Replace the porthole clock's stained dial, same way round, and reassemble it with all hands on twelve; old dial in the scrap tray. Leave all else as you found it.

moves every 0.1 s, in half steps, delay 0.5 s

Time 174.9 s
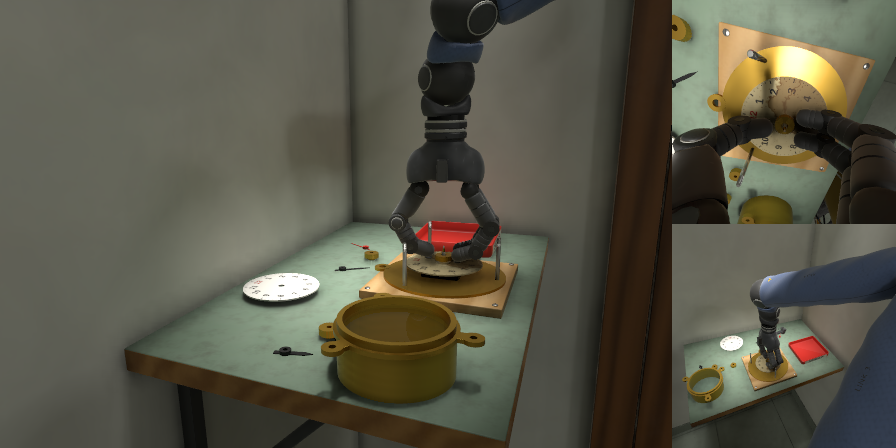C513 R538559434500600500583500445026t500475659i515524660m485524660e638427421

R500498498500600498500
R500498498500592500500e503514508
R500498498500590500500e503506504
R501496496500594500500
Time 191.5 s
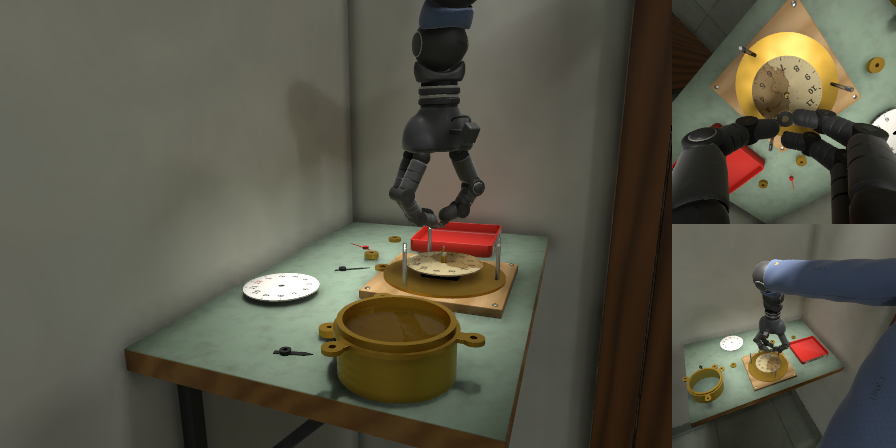C513 R535546446500600500406500467007t500483658i515518661m485507659e639434426

R465500619e407532502
R467500621
R467508617
R471536599
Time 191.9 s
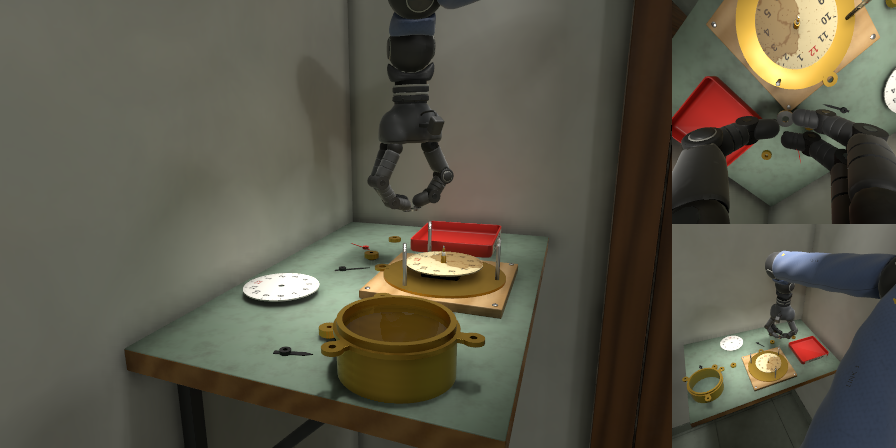C513 R528546471500600499405500467007t500483658i515518661m485507659e625437427

R476568578
R486586545
R496586516
R500564500e500540516
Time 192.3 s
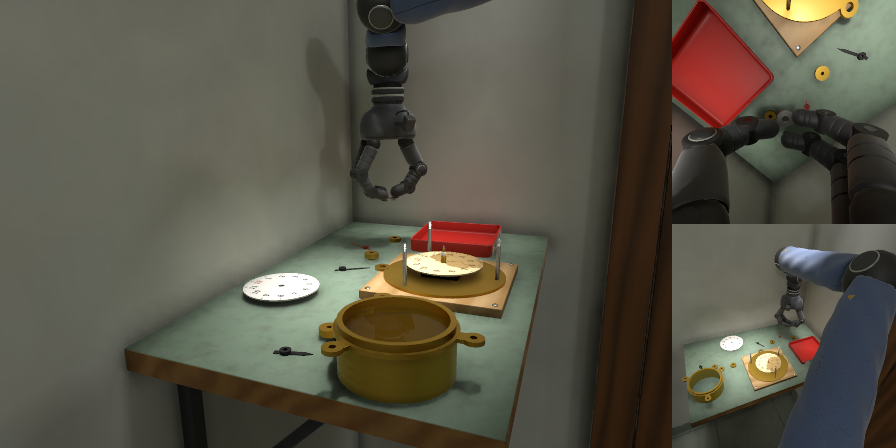C513 R521547496500600498405499467007t500483658i515518661m485507659e605444427

R500542498e493526509
R498524498
R499516496
R500506498
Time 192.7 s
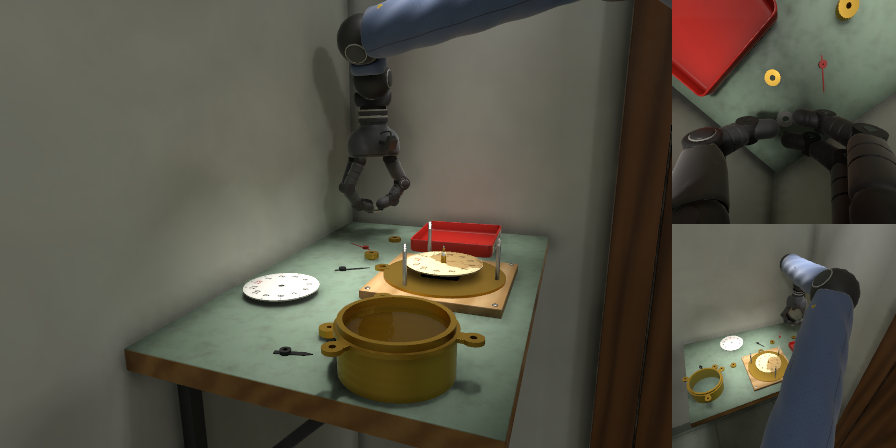C513 R518561510500600499405500467007t500483658i515518661m485507659e595459430

R500500498
hold
hold
Rt500501500i500498499
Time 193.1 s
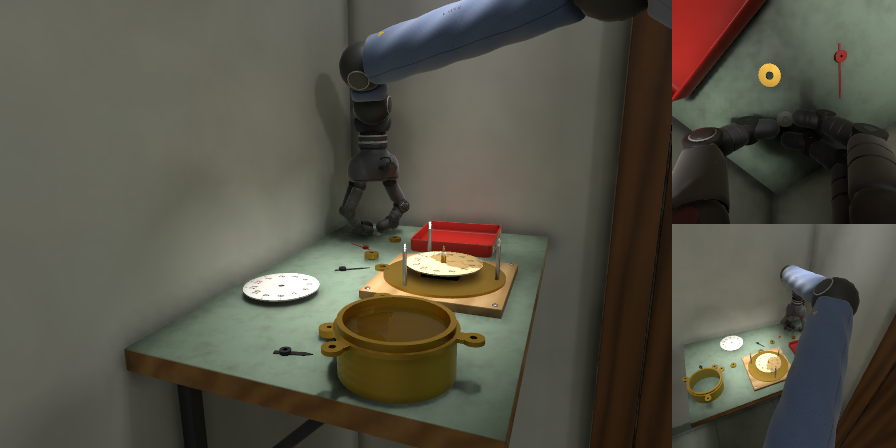C513 R517570510500600500406500467007t500483658i515518661m485507659e596461431

Rt500501500i500499500
Rt500498500i500502500m500502500
Rt500497500i500503500m500503500
R500494498t500495500i500505500m500505500
R498488498t500494500i500507500m500510500
R498478498t500496500i500504500m500510501
R499474496t500499500i500499500m500508501
R501480496i500497500
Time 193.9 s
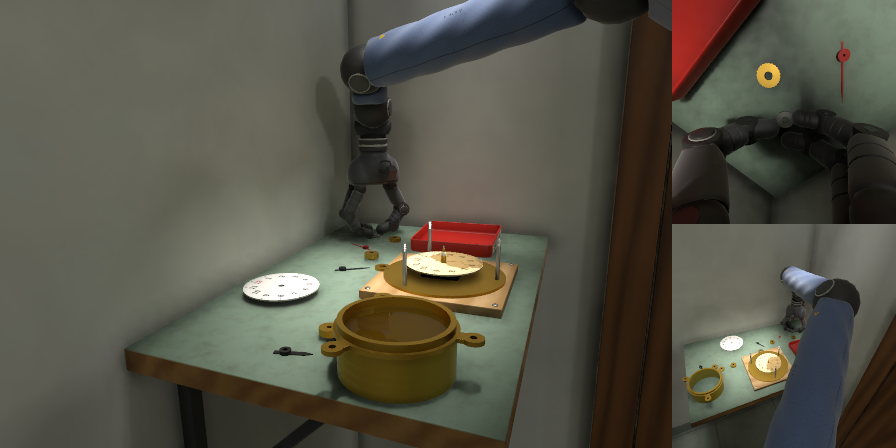C513 R518570510500600500406500467009t500482658i515519660m485509659e596461431

hold
hold
Rm500501500
R498494498
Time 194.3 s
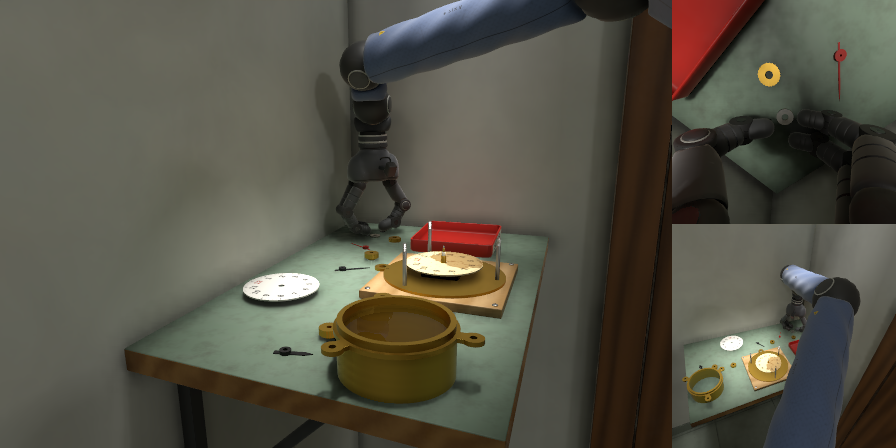C513 R517567510500600500405500467022t500477658i515524660m485519660e596460431

R501470496
R501442496t500496500i500504500m500505500
R501410494500504500500t500487501i500512500m500513500
R502396488500508498500t500485506i500520512m500520512
R507400461500512498500t500481515i500519516m500519516
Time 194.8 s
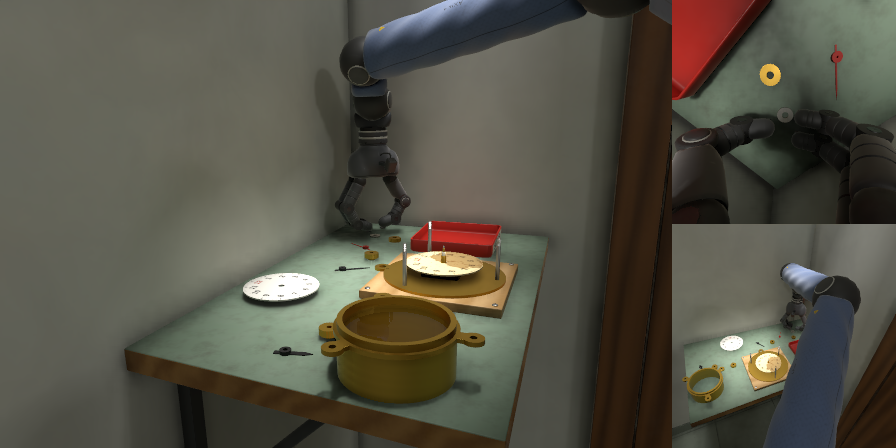C513 R517566510500600500406500467022t500477659i515521660m485521660e596459431

R515422427500512500500t500475516i500524514m500524514e550440490
R526452403500514500500i500518507m500518507e584436492
R530480387498516500500e588442491
R529496379498516500500e587460497
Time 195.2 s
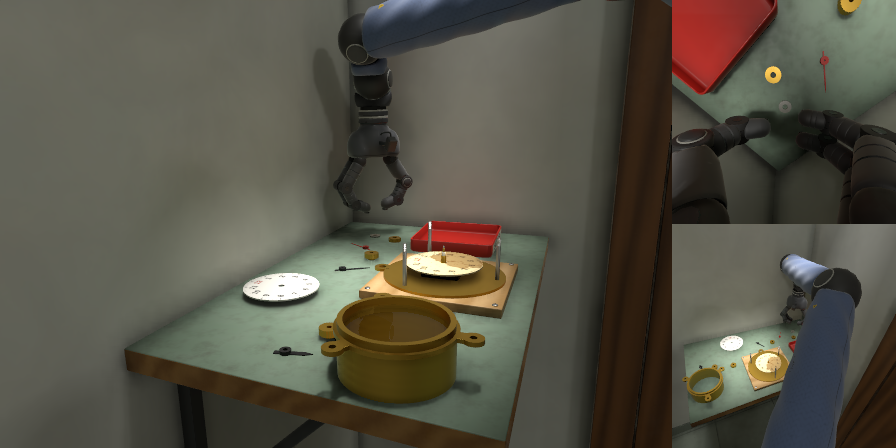C513 R518550510500600500405500470044t500466661i515532663m485533663e595451427

R527498378498516500500t500498499e584478503
R529500379498516500500e580488504
R531500379498516500500t500499500e567476492
R532500377496516499500e559468483
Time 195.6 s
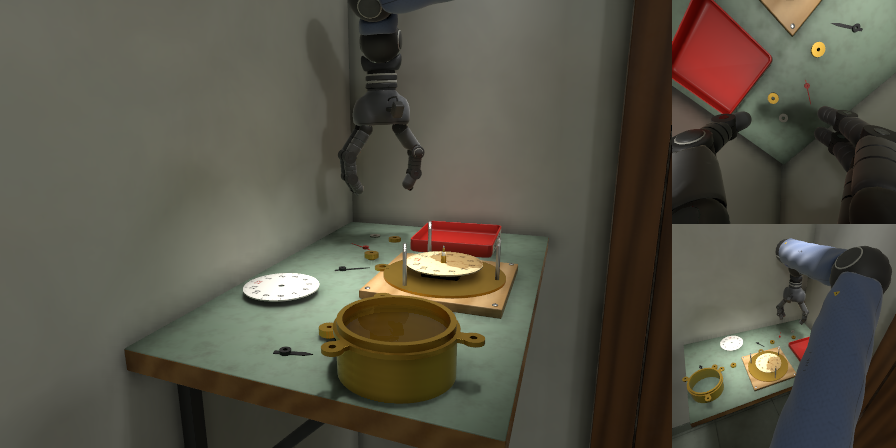C513 R522539491500600501402500480093t500442677i515557678m485557678e612437424

R530498375496516499500e554476487
R529502381496514499500e551492496
R528508389498512500500e546500502
R521520412e531510506
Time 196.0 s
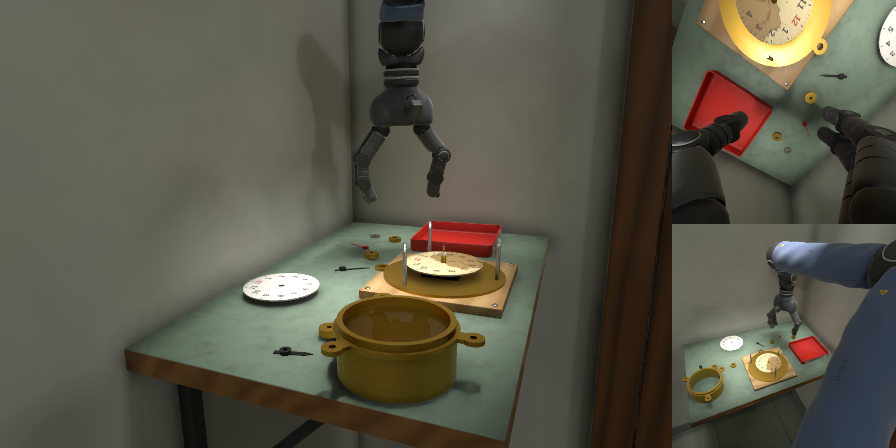C513 R528540467500600502400500491095t500440676i515558678m485558678e629430423

R514530435496504499500e519518510
R507532463496502499500
R502524484
hold
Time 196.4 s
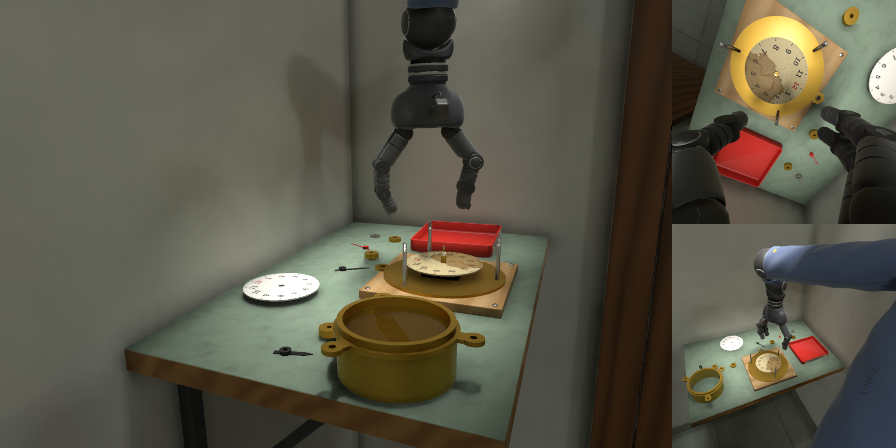C513 R535540443500600501400500502096t500440677i515558678m485558678e640426420

hold
hold
R499498496
hold
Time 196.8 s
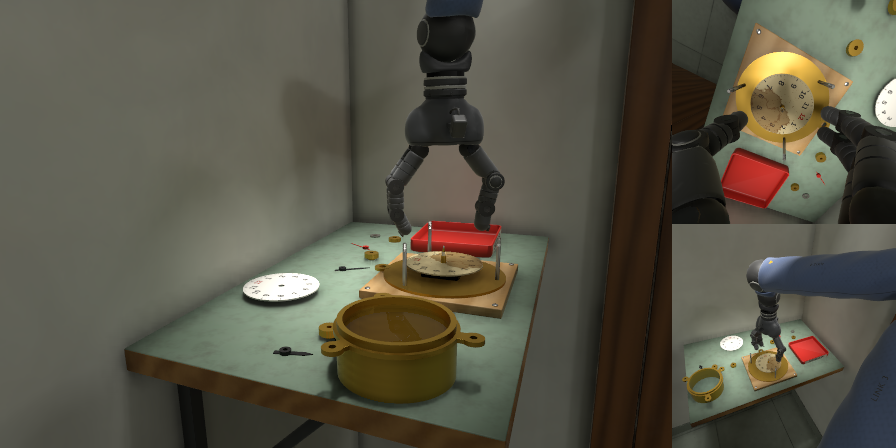C513 R537546434500600500400500504096t500440677i515558678m485558678e643429422

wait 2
R500514498502500502500
R502530498501500504500
R502538498
R500534498
